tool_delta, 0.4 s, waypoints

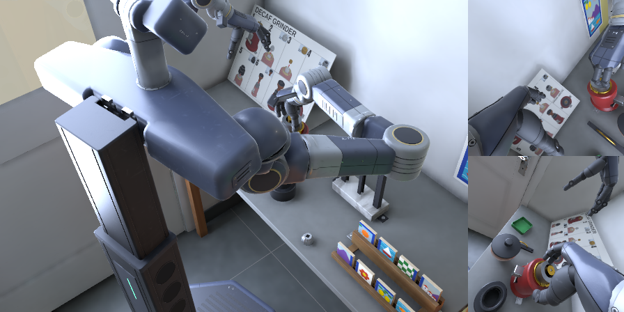R 74 1000 1090, 0 100 -1, -40 1 92, 63, tips 15 8 124, 24 86 126, 6 86 125, -10 40 66, -21 39 59. L -29 887 1280, 0 100 0, -97 0 -26, 96, tips 15 12 123, 21 -106 124, 4 -106 125, -13 -107 122, -28 -104 102. Base. Camera 1981, -6 72 69, 100 8 0

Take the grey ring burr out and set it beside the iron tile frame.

R474530524500500519494t500505500i500496500m500495500r500501499l500500499 L499500501 B500501500
